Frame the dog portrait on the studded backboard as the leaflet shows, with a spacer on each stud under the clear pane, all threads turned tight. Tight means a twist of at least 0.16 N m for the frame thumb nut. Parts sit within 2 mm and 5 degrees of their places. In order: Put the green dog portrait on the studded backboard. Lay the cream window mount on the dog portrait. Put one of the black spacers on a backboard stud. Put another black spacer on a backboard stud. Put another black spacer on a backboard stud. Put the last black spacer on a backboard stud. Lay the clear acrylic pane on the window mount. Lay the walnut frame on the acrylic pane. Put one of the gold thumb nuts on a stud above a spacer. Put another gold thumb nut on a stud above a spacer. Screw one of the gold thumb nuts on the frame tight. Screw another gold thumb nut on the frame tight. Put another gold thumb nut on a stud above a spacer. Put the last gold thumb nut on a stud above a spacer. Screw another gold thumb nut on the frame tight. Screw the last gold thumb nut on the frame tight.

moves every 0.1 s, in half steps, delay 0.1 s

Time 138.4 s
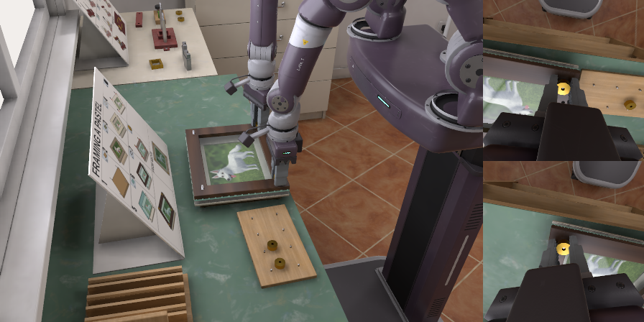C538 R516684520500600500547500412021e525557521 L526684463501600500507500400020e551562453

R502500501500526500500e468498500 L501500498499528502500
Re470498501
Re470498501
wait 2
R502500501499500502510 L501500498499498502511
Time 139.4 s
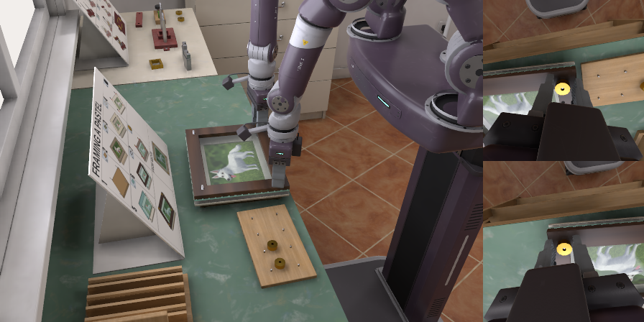C538 R516684520500600500527500404031e526557521 L526684462500600500486500401031e551562453

R503498499500452500500 L503498499500454500500
R503498499500410500500 L503498499500410500500
R503498499500388500500 L500498500500388500500
R502498501500384500500 L500498500500384500500
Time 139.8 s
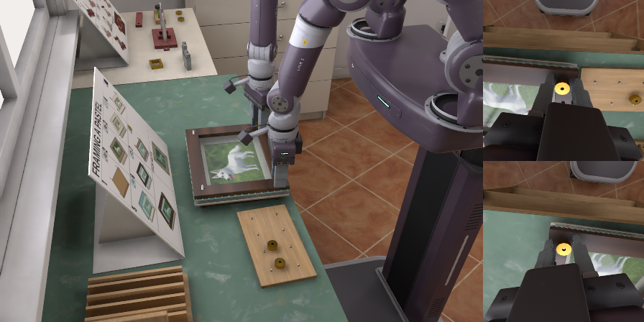C538 R517684520500600500557500418031e525557521 L526684462500600500518500402031e551562453

R502498501500384500500 L503498499502384501500
R503498499500384500500 L504498499502382501500
R503498499500384500500 L503498499500382500500
R503498499502384501500 L503500499500384500500
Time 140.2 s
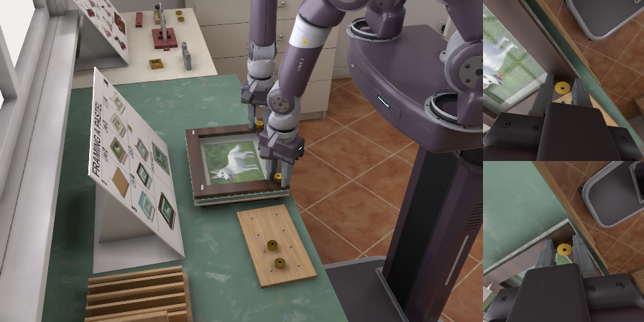C538 R516684520500600500599500489031e525557521 L526684462500600500585500448031e551562453

R503500499502386501500 L503500499501384498500
R503500499500386500500 L503500499501384498500
R503498499500386500500 L501498498500384500500
R502498501500384500500 L502498501500382500500e503502499
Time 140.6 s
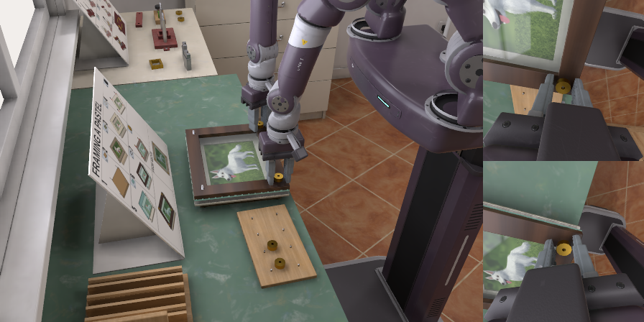C538 R517684520500600500575500567031e525557521 L526684462500600500596500529031e550562453

R503498499500384500500 L502498501502382501500
R503498499500384500500 L503498499502382501500
R503498499502384501500 L503498499500384500500
R503500499502384501500 L503498499501384498500
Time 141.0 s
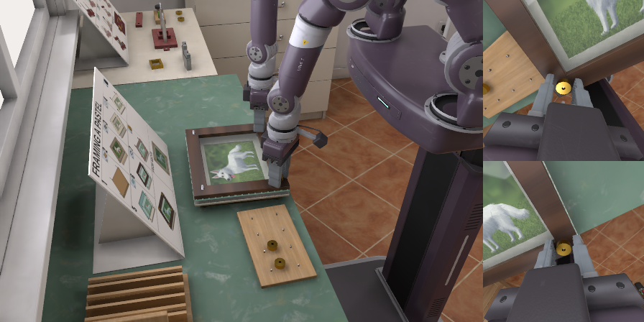C538 R517684520500600500510500600031e526557521 L526684462500600500551500586031e551562453

R503500499500386500500 L503500499501384498500
R503498499500386500500 L501500498500384500500
R503498499502384501500 L503498499500384500500
R503498499502384501500 L502498501502382501500
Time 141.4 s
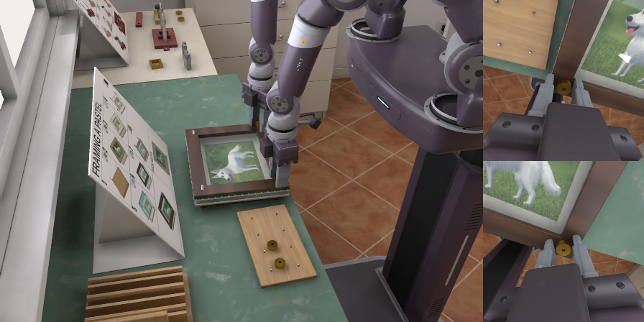C538 R516684520500600500425500566031e526557521 L526684462500600500460500592031e550562453

R503498499502386501500 L503498499502382501500e505504497
R502498501500386500500 L503498499500384500500
R503498499500384500500 L503498499500384500500
R501498498500392500469 L500498500500392500468
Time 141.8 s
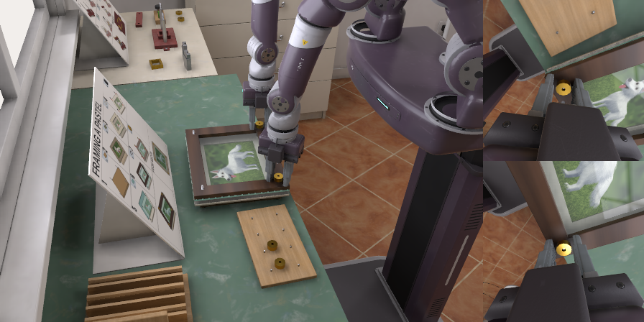C538 R517684520500600500401500488031e526557521 L526684462500600500405500530031e551562453

R501498498500432500500 L502500501500430500500
R500498500500474500500
hold
R500498500499510502500 L503498499500508500500
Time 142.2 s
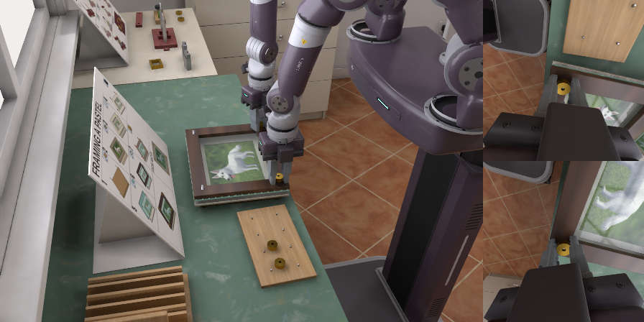C538 R517684520501600500420500439022e525557521 L526684462500600500402500479022e550562453

R500498500499550502500 L503500499500546500500
R500498500500592500500 L503500499499590502500
R503498499500612500500 L503500499499612502500
R503498499500616500500 L503500499500618500500
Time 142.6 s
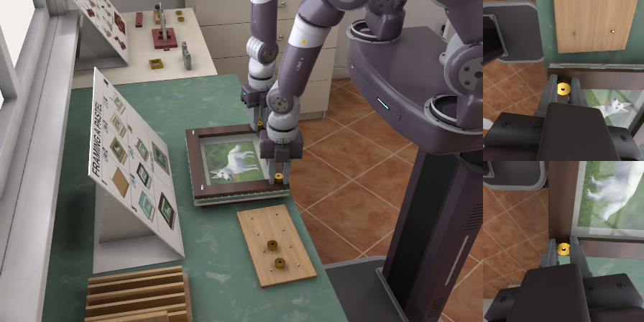C538 R517684520500600500405500468021e525557521 L526684462500600500401500511022e550562453

R501498498500618500500 L503500499500618500500
R501498498500618500500 L504500499500618500500
R501498498500616500500 L504500499500616500500
R501498498500616500500 L504500499500616500500
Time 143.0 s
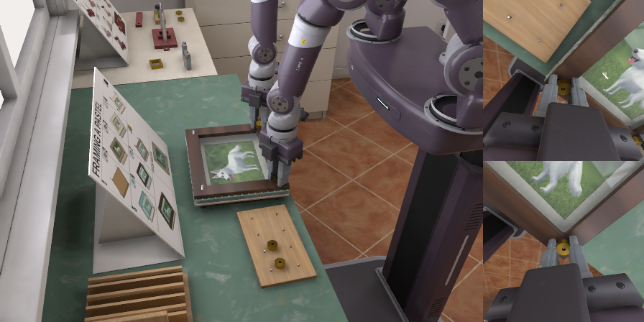C538 R517684520500600500413500550021e525557521 L526684462500600500442500582022e550562453

R501498498500616500500 L505500497498616499500
R501498498500616500500 L505500497498616499500
R501498498500612500500 L505500497500612500500
R500500500499606502500 L505500497500606500500
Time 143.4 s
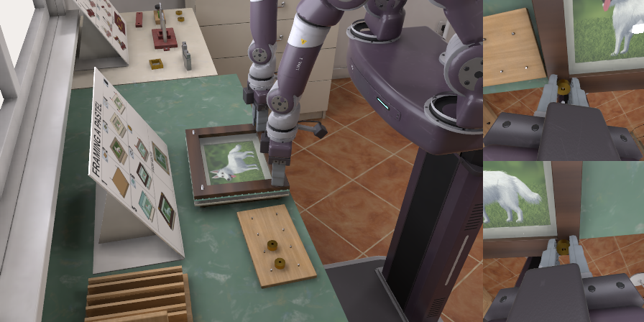C538 R517684520500600500479500598021e525557520 L526684463500600500522500598022e550562453

R500500500499606502500 L503500497498606499500
R500500500499612502500 L503500497498612499500
R500500500500616500500 L501500498500616500500
R500500500498616499500 L503500499499616502500
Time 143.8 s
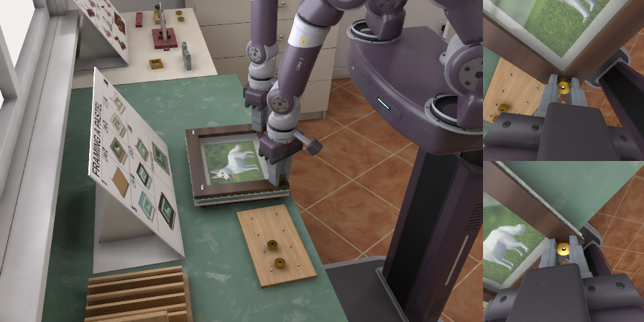C538 R517684520500600500555500584021e525557521 L526684462500600500585500553021e549562454

R500500500497616501500 L503500499499618502500
R502500501499616502500 L503500499499618502500
R502500501500618500500 L503500499500618500500
R502500501500618500500 L503500499499618502500
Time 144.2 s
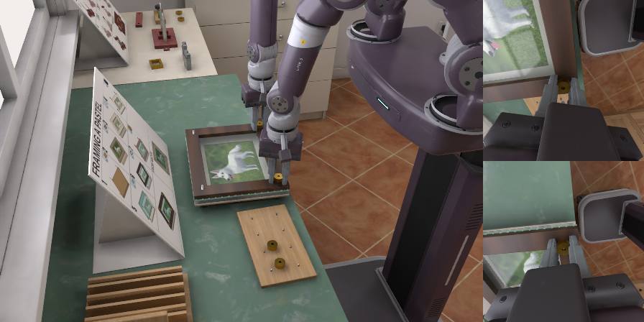C538 R517684520500600500597500525021e525557521 L526684462500600500598500483020e549562453

R502500501500616500500 L503500499499616502500
R502500501500616500500 L503500499499616502500
R502500501500616500500 L503500497499616502500
R502500501500614500500 L503500497499616502500
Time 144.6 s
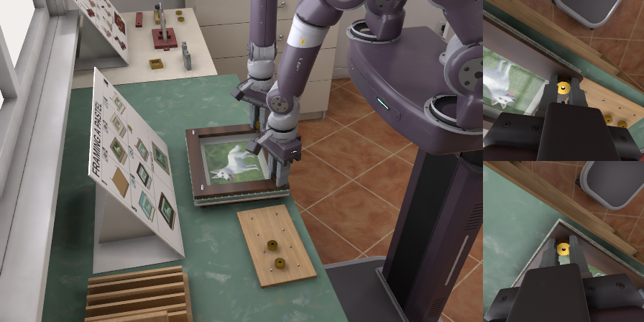C538 R516684520500600500576499435021e525557521 L526684462500600500543500410020e549562454

R502500501500582500500 L503500497500584500500
R502500501500538500500 L503500497500538500500
hold
hold
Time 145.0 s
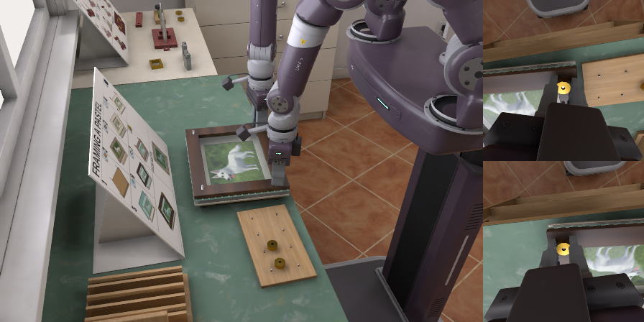C538 R516684520500600500528500404021e525557521 L526684463500600500486500401020e549562454

R502500501500498500511 L503500497500500500510
hold
hold
hold
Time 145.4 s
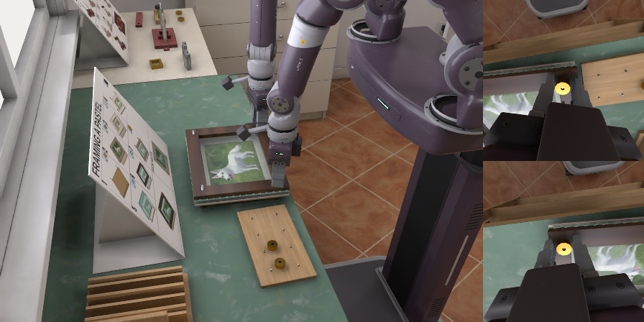C538 R516684520500600500528500404031e525557521 L526684462500600500485500401030e549562454

R503500499500486500500 L503500499500486500500
R503500499500444500500 L503500499500444500500
R503500499499402502500 L503500499500404500500
R501500498499384502500 L503500499500384500500
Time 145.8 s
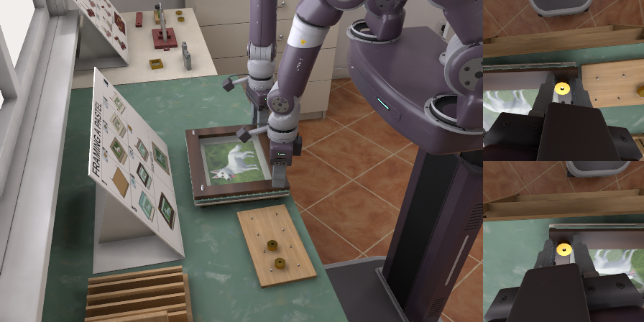C538 R517684520501600500535500406032e525557521 L526684462500600500493500400031e549562454

R501500498500382500500 L502500501500382500500
R502500501502382501500 L502500501500382500500
R502500501502382501500 L502500501500382500500
R502500501500382500500 L504500501502384501500
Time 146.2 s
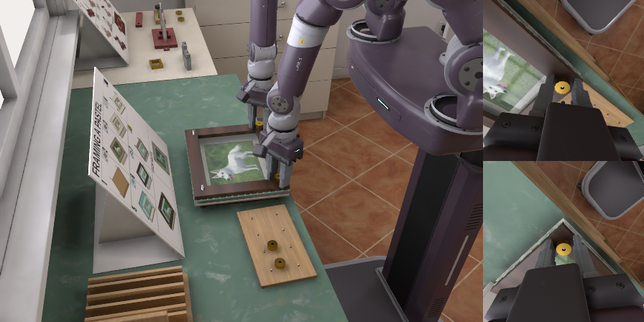C538 R516684520500600500596500471032e525557521 L526684462500600500575500434030e549561454

R504500501500384500500 L502500501502384501500
R504500501500384500500 L502500501502382501500
R502500501502384501500 L501500503500382500500
R500500500502384501500 L501500503501382498500
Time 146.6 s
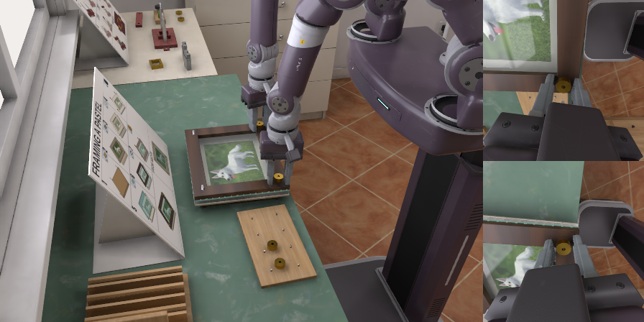C538 R517684520500600500585500553032e526558521 L526684462500600500599500512030e549561454

R500500500500384500500 L499500502502384501500
R502500501500384500500 L500500500502384501500
R502500501502384501500 L502500501502382501500
R500500500502384501500 L501500503502382501500
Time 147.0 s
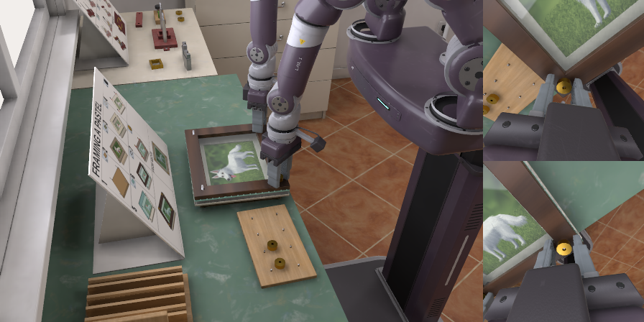C538 R517684520501600500527500596032e525558521 L526684462500600500565500576030e548561454

R500500500500384500500e486500497 L502500501500382500500e505502497
R504500501500384500500 L504500499501382498500
R508500501500384500500 L504500499502382501500
R506500500500384500500 L506500502502384501500
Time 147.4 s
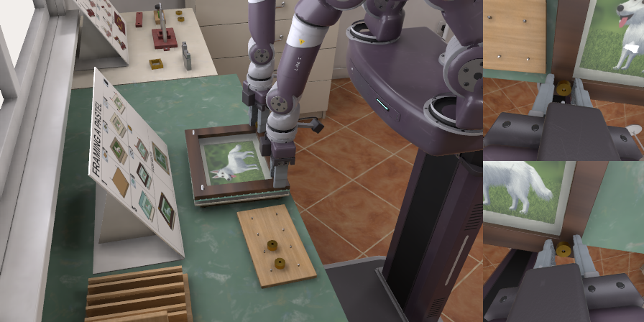C538 R516684520500600500437500578032e523557521 L525684462500600500475500597031e549561454

R502500501502384501500 L504500501500384500500
R499500502501384503500 L502500501501382498500
R498500499502384501500 L500500500502382501500
R500500500502384501500 L500500500502384501500
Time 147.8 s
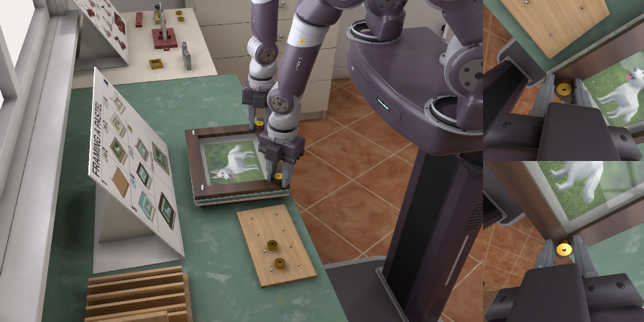C538 R517684520500600500400500504032e526558521 L526684462500600500411501546030e549561454

R497500501500398500468 L502500501500398500469
R501500503500440500500 L501500503500438500500
hold
hold
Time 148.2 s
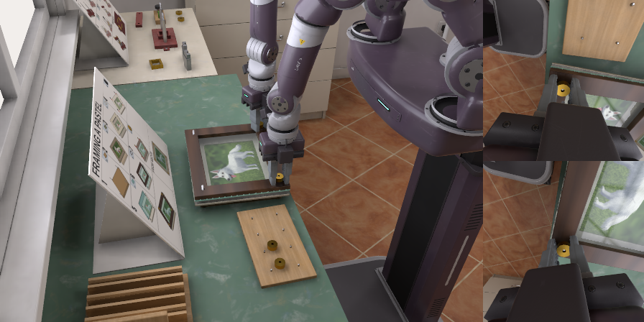C538 R517684520501600500420501440022e525558521 L526684462501600500402501480022e548561454

R497500501499516502500 L499500502501516503500
R497500501499560502500 L499500502499558502500
R499500502499602502500 L499500502500600500500
R499500502500620500500 L501500503500620500500
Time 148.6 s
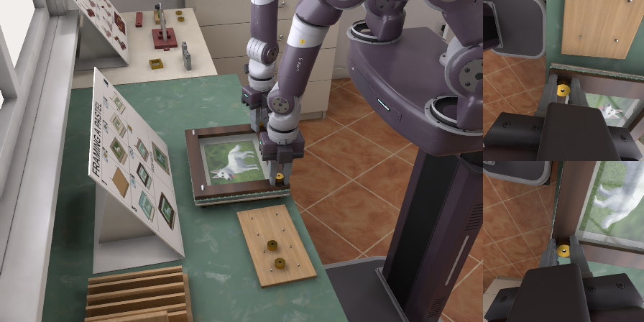C538 R517684520500600500412500453022e525558521 L526684462500600500400500495022e548561454

R499500502500624500500 L501500503499624502500
R501500503500624500500 L504500501500624500500
R502500501499624502500 L504500501500622500500
R503500499499618502500 L504500499500614500500
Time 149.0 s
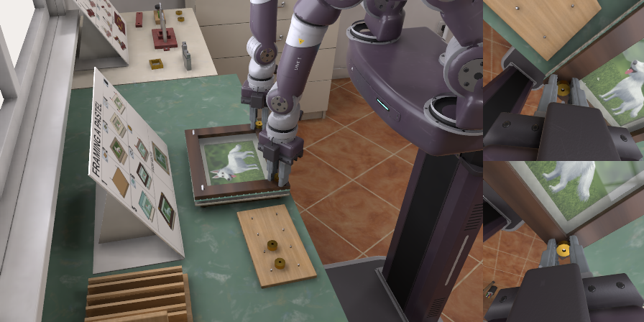C538 R517684520500600500403500525022e525558521 L526684462500600500423500564022e548561454

R503500499500612500500 L505500497500608500500
R503500499500614500500 L505500497500612500500
R503500499500620500500 L505500497499618502500
R503500499500624500500 L504500495499620502500
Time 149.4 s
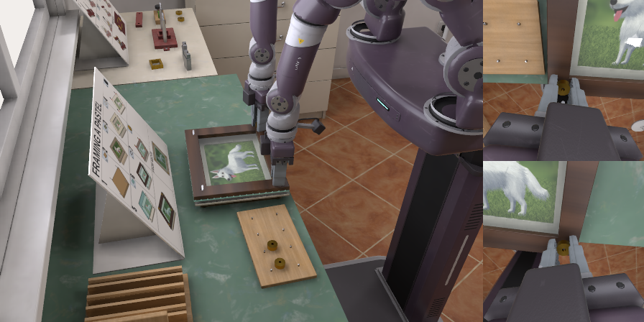C538 R517684520500600500462500592021e525557521 L526684463500600500505500600020e548561454

R503500499500624500500 L504500495500622500500
R503500499500624500500 L504500495498622499500
R503500499499622502500 L504500495497622501500
R503500499499624502500 L502500494499622502500
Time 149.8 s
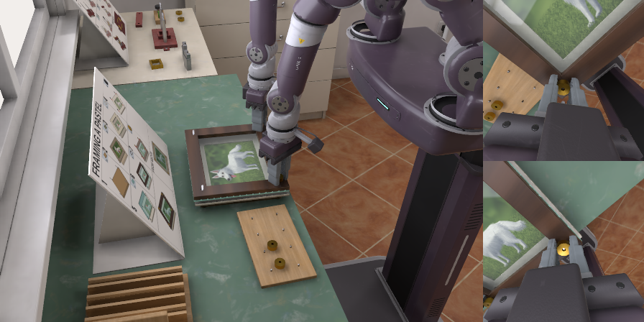C538 R517684520501600500546500589021e525557521 L526684463500600501579499561020e548561454

R503500499500622500500 L503500492499622502500
R503500499500624500500 L503500492497620501500
R503500499499618502500 L501500492497616501500
R501500498499578502500 L500500494497578501500
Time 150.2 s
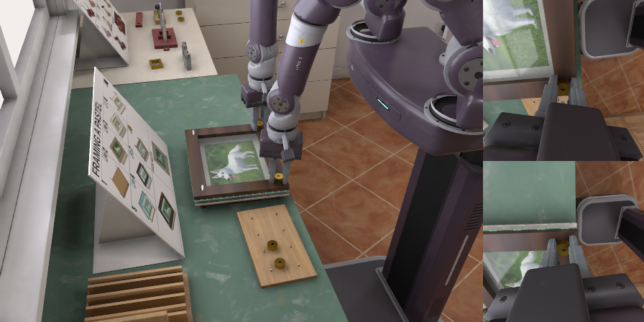C538 R517684520500600500598500522021e525557521 L526684463501600501598500479020e548561454

R501500498500534500500 L500500494499534502500
hold
hold
R501500498500534500500 L500500494500534500500
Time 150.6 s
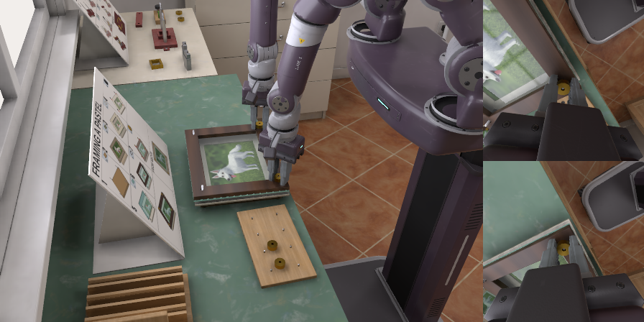C538 R517684520500600500599500487021e525558521 L526684463500600500585500447020e548561454

R501500498500562500500 L500500494499562502500
R501500498500552500500 L500500494499550502500
hold
hold
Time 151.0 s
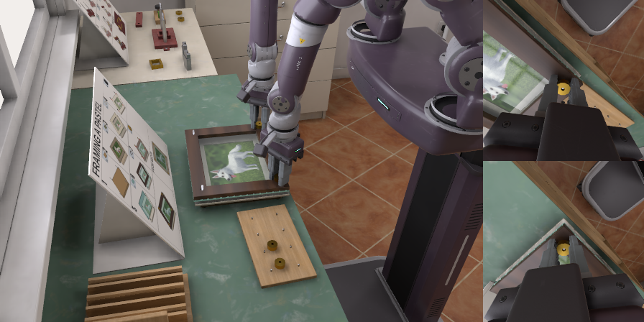C538 R517684520500600500593500462021e525558521 L526684463500600500568500427021e548561454

hold
R501500498500534500500
R501500498500562500500
R501500498499552502500
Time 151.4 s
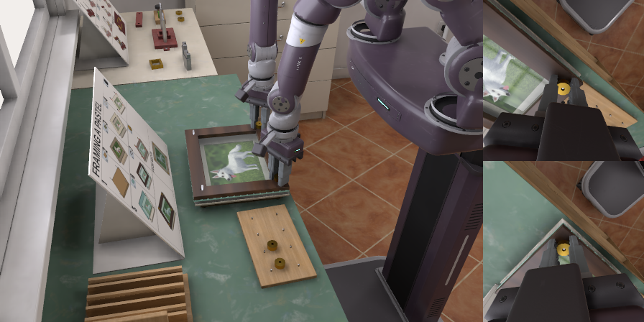C538 R517684520500600500587500451021e525558521 L526684463500600500565500424020e548561454

hold
hold
hold
R501500498500502500510
